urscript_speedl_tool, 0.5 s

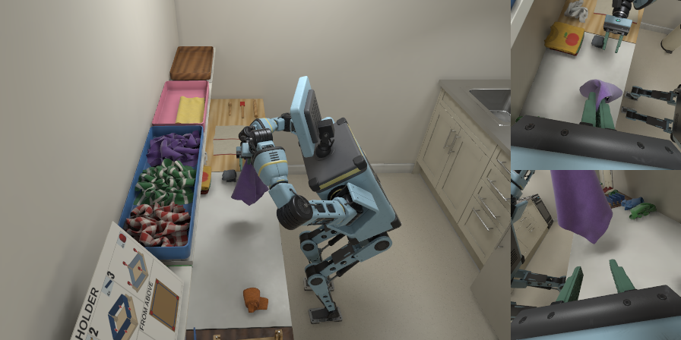R -22 1182 1503, 3 41 -91, -100 1 -3, 49. L -4 952 1260, -19 87 46, 98 14 13, 4. Base. Camera 1348, 1 62 78, 100 -2 0

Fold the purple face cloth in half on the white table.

speedl(in_tool([0.000, 0.000, 0.000, 0.00, 0.00, 0.00]), a=5) # right
rq_move(142) # right
speedl(in_tool([0.000, 0.000, 0.000, 0.00, 0.00, 0.00]), a=5) # left
rq_move(244) # left
set_base([0.000, 0.000, 0.000])
